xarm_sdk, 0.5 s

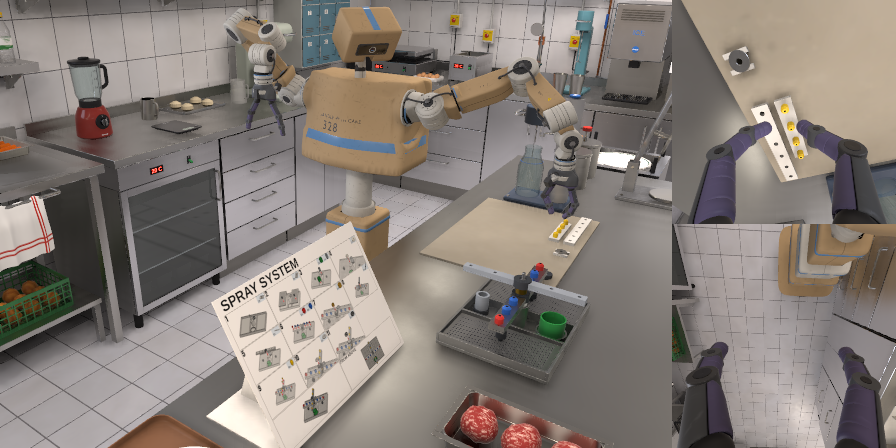R 288 -192 289, 0 0 -100, 0 100 0, 126, tips 0 -74 146, 0 74 147. L -13 706 104, -10 2 -100, -26 -96 1, 28, tips 0 23 145, 0 -22 145. Base. Camera 1727 1065 774, -76 -51 -40, -56 83 1
right.set_servo_cartesian([287.9, -191.7, 289.3, -180.0, -0.1, 179.9])
right.set_gripper_position(850)
right.move_thumb(0.0, -74.4, 146.1)
right.move_index(0.0, 73.6, 146.7)
left.set_servo_cartesian([-13.3, 705.7, 103.8, 179.6, 5.6, -15.4])
left.set_gripper_position(189)
left.move_thumb(0.0, 22.8, 145.1)
left.move_index(0.0, -21.9, 145.4)
base.move(0.0, 0.0, 0.0)

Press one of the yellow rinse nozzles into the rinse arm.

right.set_servo_cartesian([287.8, -191.9, 289.3, -180.0, -0.2, 179.9])
left.set_servo_cartesian([-21.9, 706.5, 49.3, 179.7, 5.7, -15.4])
left.set_gripper_position(172)
left.move_thumb(0.0, 22.4, 145.8)
left.move_index(0.0, -21.8, 146.8)
